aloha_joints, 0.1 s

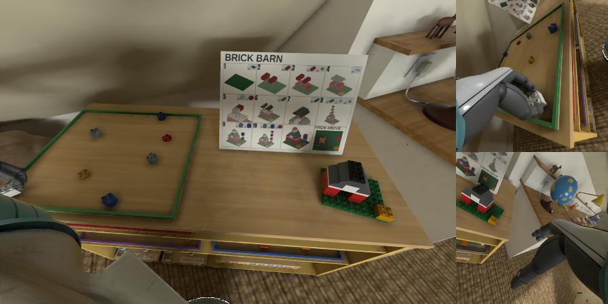R joints 19 82 27 138 77 -87 44, 455 -354 199, 0 0 -100, 100 0 0, 96, tips 15 -12 123, 21 106 124, 4 106 125. L joints 116 137 -104 70 126 -80 -95, 111 677 31, 0 0 -100, -93 37 0, 25, tips 15 -27 124, 24 -67 125, 7 -67 125. Torso joints 112. Base. Head 32 49. Camera 229 42 457, 56 35 -76, 53 -85 0
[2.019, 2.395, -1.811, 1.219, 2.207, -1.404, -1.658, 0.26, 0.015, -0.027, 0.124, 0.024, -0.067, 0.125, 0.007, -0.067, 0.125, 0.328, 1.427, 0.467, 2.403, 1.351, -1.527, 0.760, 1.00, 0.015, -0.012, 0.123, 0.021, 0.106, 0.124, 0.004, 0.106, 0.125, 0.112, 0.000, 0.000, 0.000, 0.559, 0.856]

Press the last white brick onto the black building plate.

[1.971, 2.419, -1.752, 1.315, 2.214, -1.408, -1.605, 0.11, 0.019, -0.060, 0.111, 0.021, -0.048, 0.119, 0.006, -0.051, 0.119, 0.328, 1.427, 0.466, 2.403, 1.351, -1.526, 0.760, 1.00, 0.015, -0.012, 0.123, 0.021, 0.106, 0.124, 0.004, 0.106, 0.125, 0.112, 0.000, 0.000, 0.000, 0.559, 0.856]
